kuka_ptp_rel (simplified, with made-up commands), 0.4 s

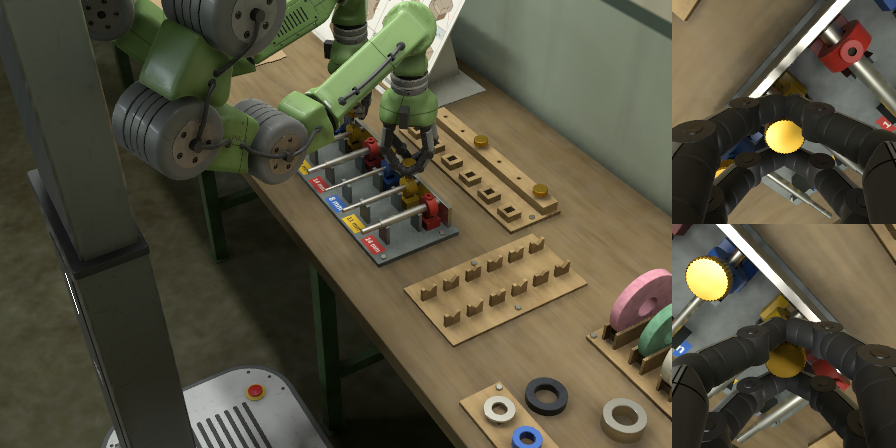R joints -17 -40 85 61 130 134 -171, 404 -102 99, 0 -1 -100, 74 -67 0, 0, tips 19 -4 146, 18 7 146, -18 6 146, -18 -4 146. L joints -18 -21 51 88 108 162 167, 404 90 98, 0 0 -100, -75 -66 1, 0, tips 19 5 146, 18 -5 147, -18 -4 146, -18 6 146. Torso joints 791. Base. Camera -245 -1126 1001, 34 68 -65, 88 -48 -4

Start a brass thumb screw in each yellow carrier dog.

R: PTP_REL {A1 -0.15, A2 0.37, A3 -0.99, A4 0.15, A5 0.57, A6 -0.83, A7 0.71}
L: PTP_REL {A1 -0.01, A2 1.03, A3 -2.51, A4 1.16, A5 1.10, A6 -1.19, A7 1.12}
L: GRIP(0.3)
